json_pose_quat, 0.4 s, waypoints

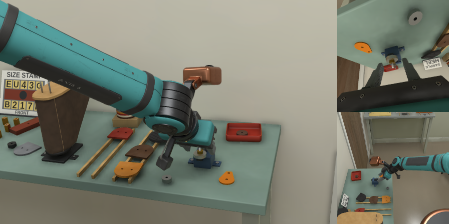R 421 -563 64, 61 -29 -73, 43 90 0, 50. Camera -441 -499 534, 92 0 -40, -3 -100 -7
{"arm": {"position": [0.421, -0.563, 0.064], "rotation": [0.355, 0.204, 0.909, -0.082], "gripper": 0.050}}

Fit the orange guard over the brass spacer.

{"arm": {"position": [0.412, -0.561, 0.073], "rotation": [0.354, 0.204, 0.909, -0.082]}}
